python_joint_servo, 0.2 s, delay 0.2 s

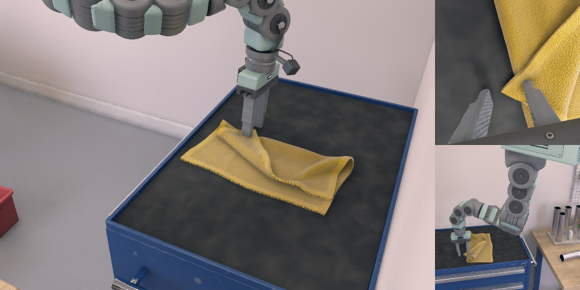R joints -29 5 29 21 55 -35 62, 563 -22 980, -6 -6 -100, -64 -76 8, 44. Torso joints 556. Camera 336 -884 1555, 14 80 -58, 99 -15 2
arm.servo_j([-0.501, 0.083, 0.506, 0.362, 0.959, -0.609, 1.085])
arm.gripper.move(0.044)
torso.move(0.556)

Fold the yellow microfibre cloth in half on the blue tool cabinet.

arm.servo_j([-0.506, 0.083, 0.505, 0.357, 0.954, -0.605, 1.070])
arm.gripper.move(0.036)
